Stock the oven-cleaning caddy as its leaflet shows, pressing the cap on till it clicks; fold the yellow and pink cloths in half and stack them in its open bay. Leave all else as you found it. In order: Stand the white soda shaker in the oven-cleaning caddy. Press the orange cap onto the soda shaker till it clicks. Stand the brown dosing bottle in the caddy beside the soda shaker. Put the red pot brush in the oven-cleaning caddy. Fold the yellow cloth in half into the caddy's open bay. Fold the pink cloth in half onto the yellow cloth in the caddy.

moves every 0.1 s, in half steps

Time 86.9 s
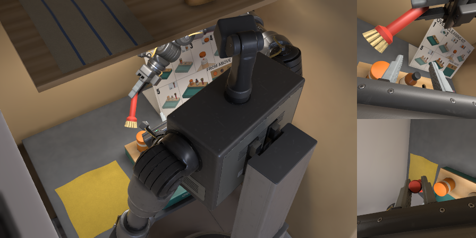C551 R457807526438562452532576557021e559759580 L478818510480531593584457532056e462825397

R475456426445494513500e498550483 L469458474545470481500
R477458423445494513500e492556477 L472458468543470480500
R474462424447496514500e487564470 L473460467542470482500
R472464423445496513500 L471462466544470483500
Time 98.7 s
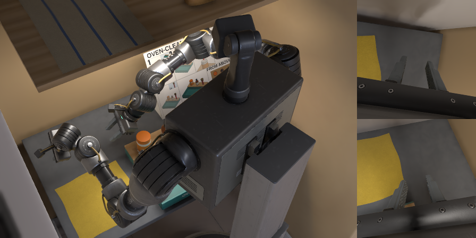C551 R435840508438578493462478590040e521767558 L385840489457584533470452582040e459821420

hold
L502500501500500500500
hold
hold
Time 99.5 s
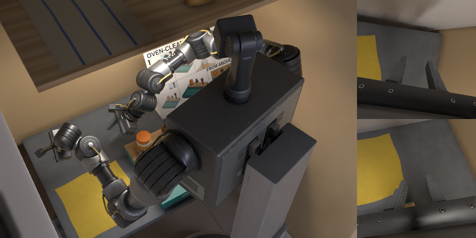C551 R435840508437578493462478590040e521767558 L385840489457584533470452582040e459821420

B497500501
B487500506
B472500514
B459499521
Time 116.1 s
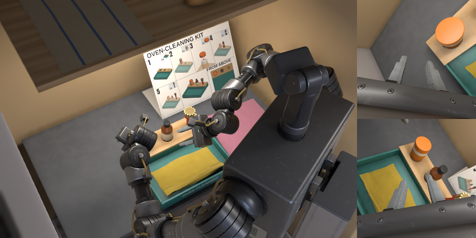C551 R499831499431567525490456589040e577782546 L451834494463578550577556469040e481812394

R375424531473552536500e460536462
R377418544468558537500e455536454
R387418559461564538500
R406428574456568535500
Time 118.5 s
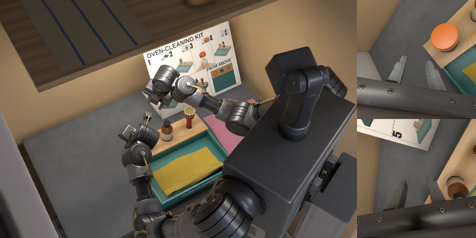C551 R480836543481594527586529458040e558809501 L455834497465578551576556466040e481812396

R506498501 L506498501 B489500456
B486501447
R504500500 L503498502 B484501438
B483501432
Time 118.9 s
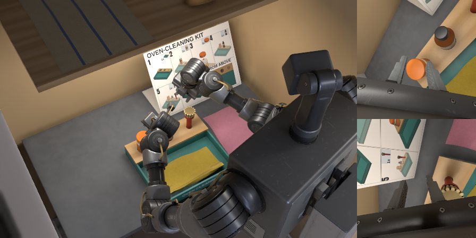C551 R511836554486594530577530444040e578809499 L478834513474578556569556454040e485812408

B481501427
R502498501 B481501424
R503498499 L503498499 B481501422
B481501426
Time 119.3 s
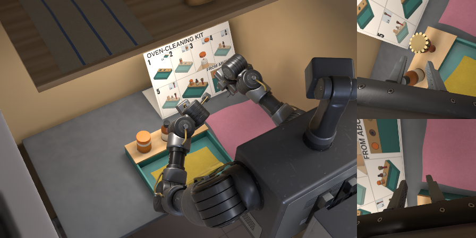C551 R553835560493594533563530428040e605809491 L512834527488578561557556439040e494812423

L500500500 B482501430
B484501436
R496500500 B486501444
L496500500 B488501454
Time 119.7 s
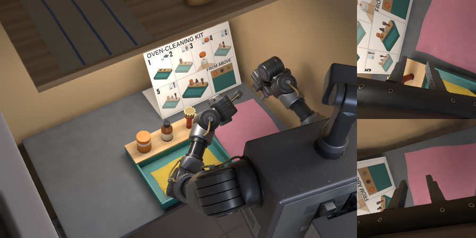C551 R587835557499594533548530418040e627809479 L541834532499578562544556430040e505812434

B491501465
R496500500 B494500477
L496502500 B497500489
R495500502
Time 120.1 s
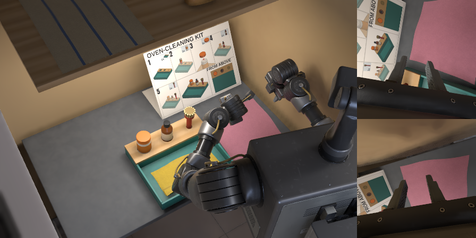C551 R597835554501594533543530415040e635809473 L549834533502578562540556428040e509812437

hold
hold
hold
hold
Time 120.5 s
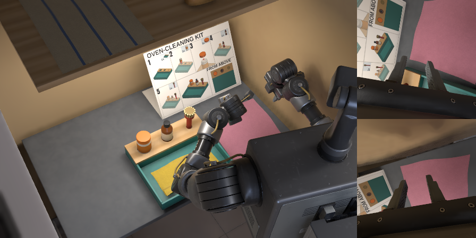C551 R597835555501594533543530415040e634809473 L549834533503578562540556428040e509812437

hold
hold
R499546502486500497500 L499534502480500496500
R503592504470500492500 L499570502457500490500
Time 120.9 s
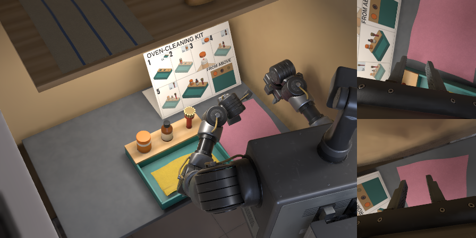C551 R597842555503596526544522413040e633808474 L549839533505584554541547422040e513812438

R504608505464500491500 L505586498448500487500
R504604505465502492500 L505584498448500487500
R500592500476500494500 L505580496449500488500
R498580499489500496500 L504576493452500487500
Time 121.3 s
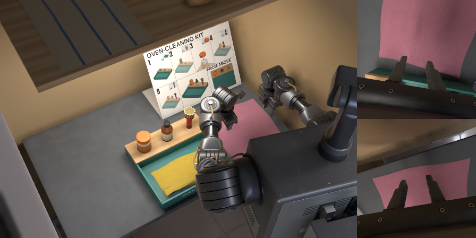C551 R597864555508600505544501410040e625799482 L550857533514597518544510411040e527804448

R499566497496500500500 L504568493470500492500
R501552498 L503564495486500497500
R500538500 L499558497
R500524500503500499490 L498548499
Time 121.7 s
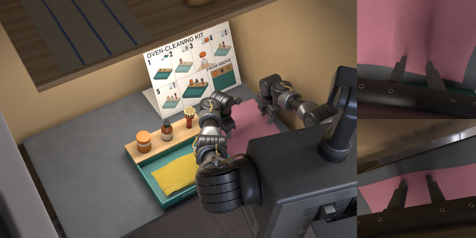C551 R597874555508600503544500410040e622793486 L551871532517598507544499410040e526795457

R498512499 L497536498
R499510497500500500490 L498524499502500501490
L498512503
R500510500500500500490 L497510501500500500490
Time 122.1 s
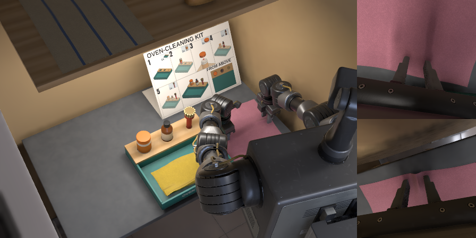C551 R597874555508600504544500410024e621792487 L550874532516598508544500410031e526794458

R500510500500500500490 L499510502498500499490
R500510500500500500490 L499510502500500500490
R500510500498500499490 L498510499500500500490
R502510501498500499494 L498510499498500499490
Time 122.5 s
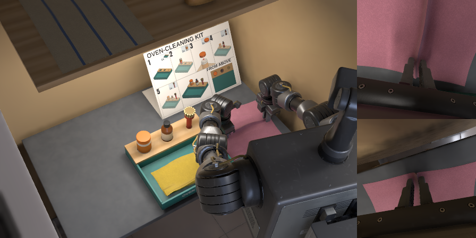C551 R597874555509600504544500410006e621792487 L550874532517598509544500410012e526794458

R500510500500500500494 L497510501498500499494
R500508500 L500510500499500502494
R499500502
R499490502 L499508497
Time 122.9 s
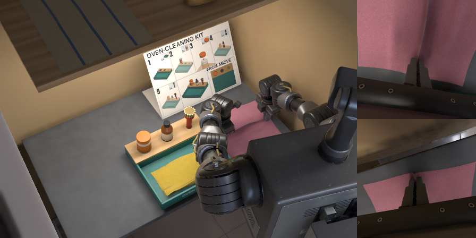C551 R597874555508600504544500410003e622793486 L550874532516598508544500410003e526794459

R501482503500500500495 L499500497
R503478502 L499490497
R502486501 L501480498500500500495
L501478498
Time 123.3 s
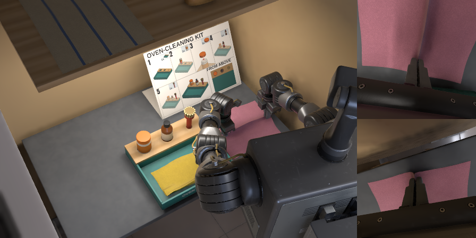C551 R597871555508600504544500410002e623795484 L550871532516598508544500410002e526795457

L500486500
hold
R500500500
hold
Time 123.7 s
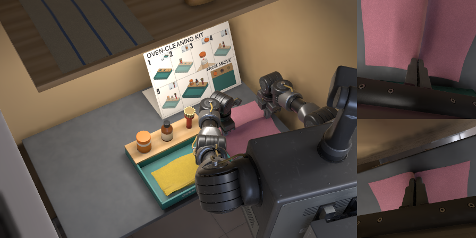C551 R597871555508600504544500410002e623795484 L550870532516598508544500410002e526795457

R501498498 L501498498
R501478498505500503500 L501478498505500503500e505524478
R501448498514500508500 L501450498512500507500
R500428496518500512500 L502428497517498510500
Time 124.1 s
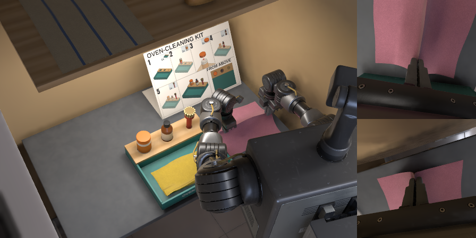C551 R597863555504599511544508410002e626801480 L550863532513598514544507410002e527800453

R498420495520500513500 L502418497519498515500
R497416496519500515500 L500416500520500518500
R496412500519500515500 L496414503520500518500
R492412502521500516500 L491412504520500518500
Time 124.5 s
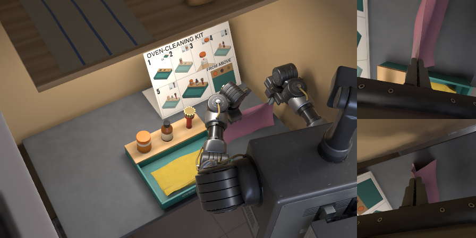C551 R597844555493597525542526413002e630809472 L550844532501596529542526413002e529806447

R489408503521500516500 L488408505522500519500
R482416504520502513500 L477416512519504515500
R463442509515510510500 L456442530513510510500
R456468514508512507500 L447468537508512507500
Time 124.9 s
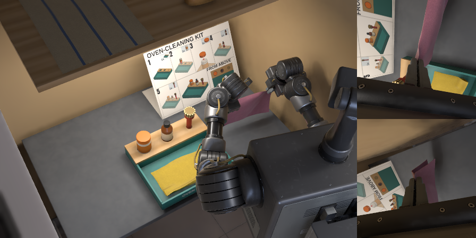C551 R591829556486592538535540415002e628810470 L543829536493591540535540415002e527805448

R470488513 L466488524
R490498506502502501500
hold
L505498496502500501500
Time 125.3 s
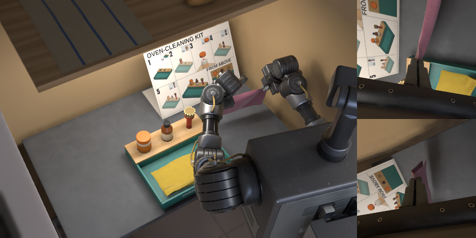C551 R589828557486591539533541415002e628808471 L540828538493591541533541415002e525803449

hold
hold
hold
hold
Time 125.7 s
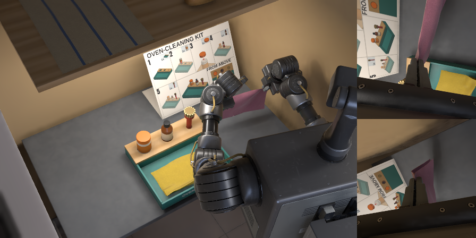C551 R589829557486591539533541415002e628808471 L540829538493591541533541415002e524804449

L503498499
hold
R498500499
R497500501
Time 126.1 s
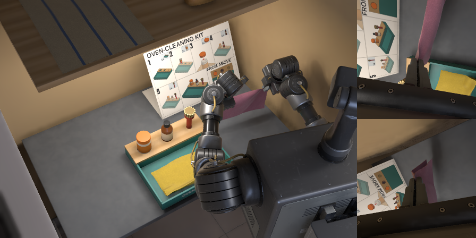C551 R589829557486591539533541415002e628808471 L541828538493591541533541415002e524804449

hold
hold
B497500506
B490500519
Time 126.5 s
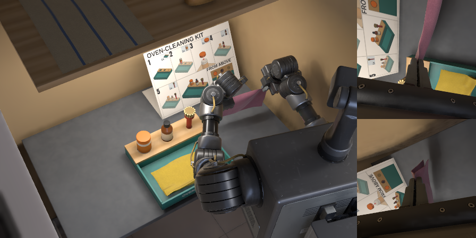C551 R587829557485591538534541415002e627808471 L539829537492591541534541415002e524804449

R497498496 L497498496 B481499536
R495496493 L495496493 B474499551
B468498561
R498494495 B465498567
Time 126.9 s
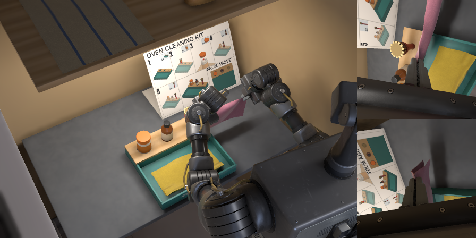C551 R563829542480591536547541422002e618808466 L518828515486591539547541422002e519804429

L499498497 B464498567
L502500501 B466498563
B470498556
B477499543
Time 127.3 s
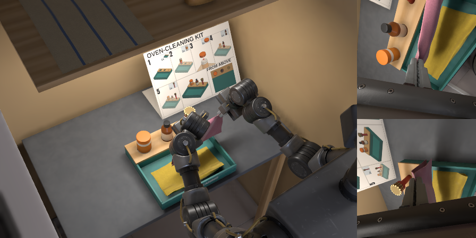C551 R539828521474591532560541432002e607808456 L501828486479591537561541432002e517804401

B486499526
R502504505 L502502505
R504506509 L503504511
hold
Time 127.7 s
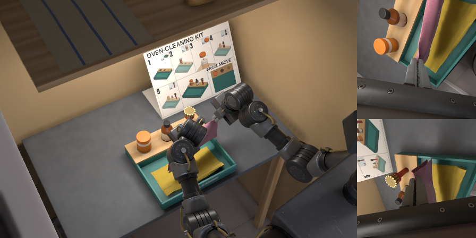C551 R537829518473591531562541433002e605808453 L499829483478591536562541434002e517804394

hold
hold
hold
L501498498
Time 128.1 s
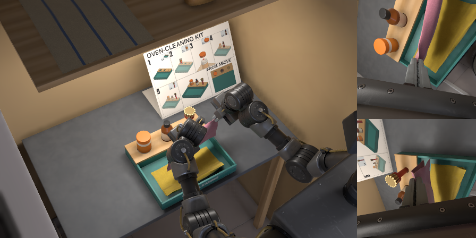C551 R536828518473591531562541434002e605808453 L499828482478591536562541434002e517804394

hold
hold
hold
R472498489500514500500 L455498511500514500500
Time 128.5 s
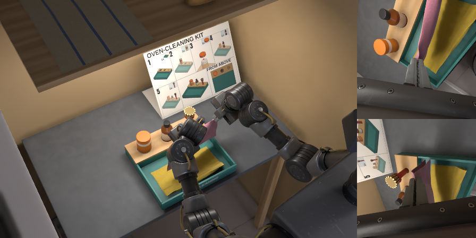C551 R536829518473591531561541433002e605808453 L498828483479591536561541433002e517804394

R447500484500528500500 L415502526500528500500
R443512487500530500500 L407512528501530498500
R453528490500524500500 L425528524501526498500
R473544492500514500500 L458544513502516501500
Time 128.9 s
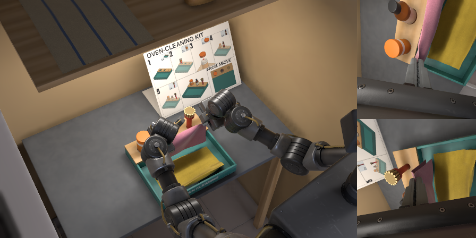C551 R525833515480591536547541422002e600804457 L480833488487591539547540422002e505796397

R491556495 L485554503
R506560490 L502558492
R511554483 L509556484
R514548476 L515550474
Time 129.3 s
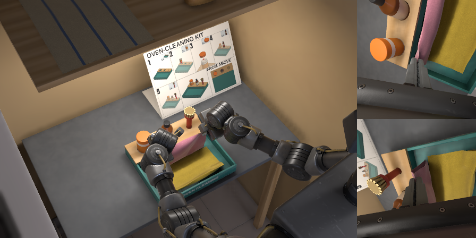C551 R526845513480591536546541421002e601806453 L481845486486591540546541421002e501798393

R518540467 L518540464
R524534461 L522534460
R525532459 L525532459
R525532459 L525534459
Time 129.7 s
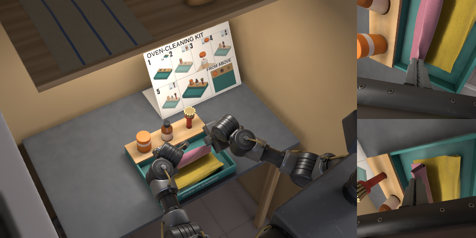C551 R531853504480591536546541421002e607812448 L486853478486591540546542422002e503806384

R523534463 L523534463498500499500
R520536463497500498500 L522536464495500497500
R519536465491500495500 L518536467491500495500
R519538470488500493500 L517536470490500494500
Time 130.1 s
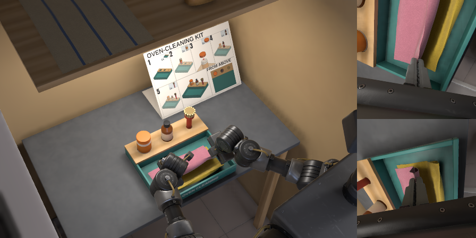C551 R535861497482593532547537420002e613817443 L490860470489593536547537420002e506811378

R516538472488500493500 L518538471488500493500
R515538474488500493500 L517540473486500492500
R515534476488500493522 L514536476488500493522
R510520485 L509518484493500496500
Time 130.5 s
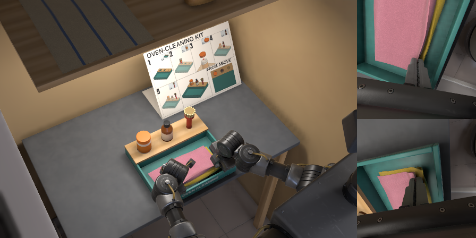C551 R538868491487596524549527417002e612818439 L494868465493596528549527417002e509812377

R503502495 L503500495
hold
R500496500
hold
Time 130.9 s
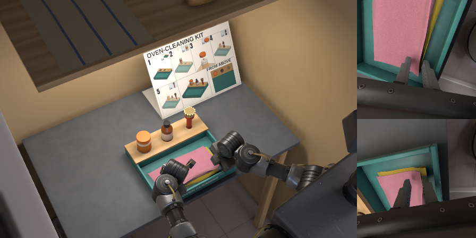C551 R538868491487596524549527417024e612818439 L494868464493596528549527417024e509812377

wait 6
R501500498
hold
hold
hold
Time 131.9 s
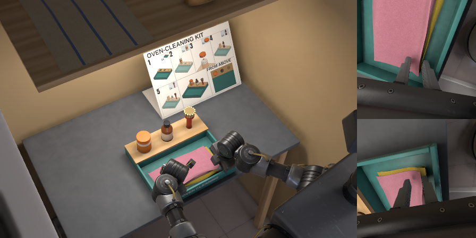C551 R539868491487596524549527417024e612818439 L494868464493596528549527417024e509812377

R504460497 L502460497
R507422492501500498540 L504422493501500498540
R508408486503502502540 L504406493509500505540
R511410481509502505540 L503406495517500511540
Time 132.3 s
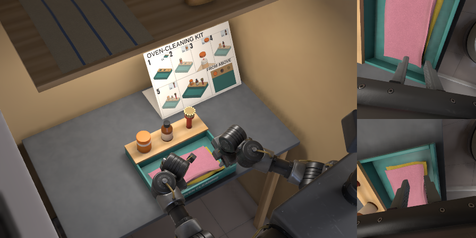C551 R539855489486596525548529417039e615818443 L494854463493595531548530418040e517814380

R511412476512500507540e535496536 L501406498525500516540
R509410471516500509527e536492543 L501402503532500520500
R509414468517500510500 L501404503535500519500
R509420471516500509500 L500408504533500518500
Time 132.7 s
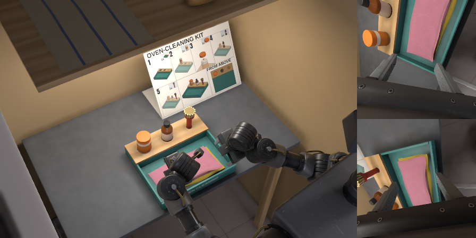C551 R542836483480591536546541421080e622816453 L495834463480584550543554427080e523817376

R507450483510500506500 L500442504521500512500
L501478503
hold
hold
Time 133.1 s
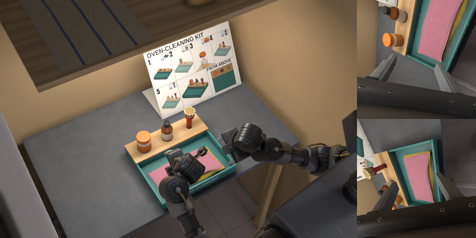C551 R543829481478589540545546423080e624814457 L495826464476578558540562432080e521818374

hold
R501498498
hold
hold
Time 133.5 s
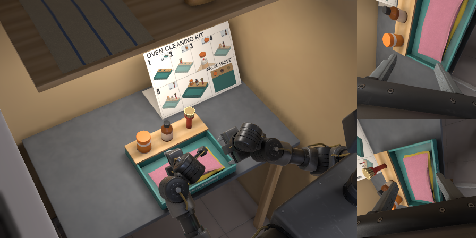C551 R543829481478589540545546423080e624814457 L495826464476578558540562433080e521818374

hold
hold
hold
hold
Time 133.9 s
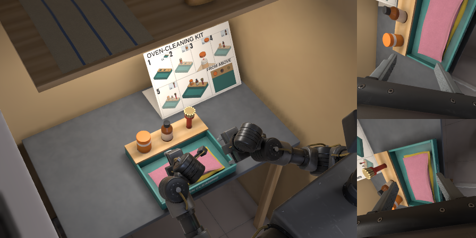C551 R543829481478589540545546423080e624814457 L495826464476578558540562432080e521818374

hold
hold
hold
hold
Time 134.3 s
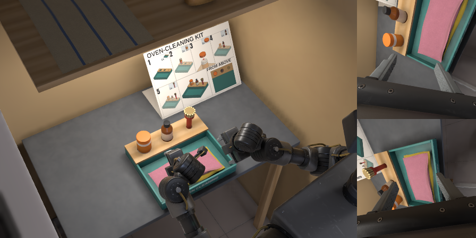C551 R543829481478589540545546423080e624814457 L495826464476578558540562433080e521818374

done
